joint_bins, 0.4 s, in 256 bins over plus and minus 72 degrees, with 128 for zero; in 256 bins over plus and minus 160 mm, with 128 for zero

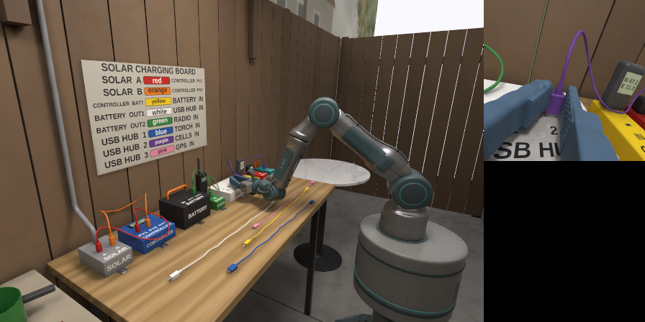R joints -25 45 114 -147 71 -13, 719 180 72, 99 -11 -2, -11 -99 2, 16. Torso joints 26. Base. Camera -148 1096 513, 64 -72 -27, -74 -67 0

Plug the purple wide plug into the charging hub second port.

128 129 127 128 129 129 1 128 128 128 128
